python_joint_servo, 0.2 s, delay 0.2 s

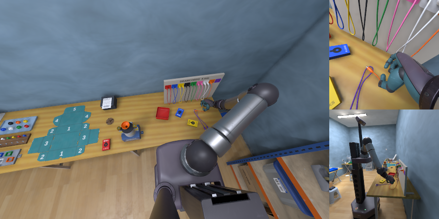R joints 56 73 14 83 57 33 -105, 501 -248 48, -4 32 -94, 99 14 0, 10, tips 17 29 106, 18 65 108, 7 43 74, -10 40 66, -21 40 59. Torso joints 791. Base. Camera 10 144 901, 51 -5 -86, -10 -99 0
arm.servo_j([0.975, 1.277, 0.253, 1.443, 0.989, 0.574, -1.824])
arm.gripper.move(0.010)
arm.move_thumb(0.017, 0.029, 0.106)
arm.move_index(0.018, 0.065, 0.108)
arm.move_middle(0.007, 0.043, 0.074)
arm.move_ring(-0.010, 0.040, 0.066)
arm.move_little(-0.021, 0.040, 0.059)
torso.move(0.791)
base.move(0.000, 0.000, 0.000)

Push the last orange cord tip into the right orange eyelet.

arm.servo_j([0.996, 1.341, 0.305, 1.464, 1.025, 0.493, -1.906])
arm.gripper.move(0.005)
arm.move_thumb(0.018, 0.032, 0.106)
arm.move_index(0.018, 0.061, 0.107)
arm.move_little(-0.021, 0.040, 0.058)
base.move(0.000, 0.000, 0.001)
